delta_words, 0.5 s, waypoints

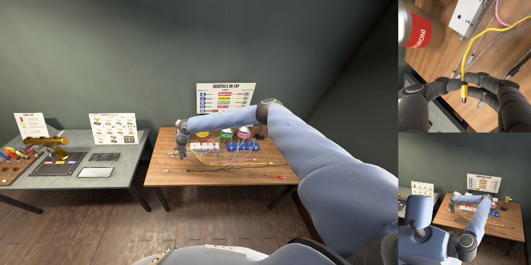R -154 833 642, -18 92 35, 45 40 -80, 5, tips 0 -17 158, 15 7 161, -15 16 160. Base. Camera 971, 0 70 72, 100 0 0

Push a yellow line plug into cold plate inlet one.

R right 50 up 26 away 41 tipaway 25 ccw 21 tipright 3 close 5t500516491i500485491m500486492 B500500500
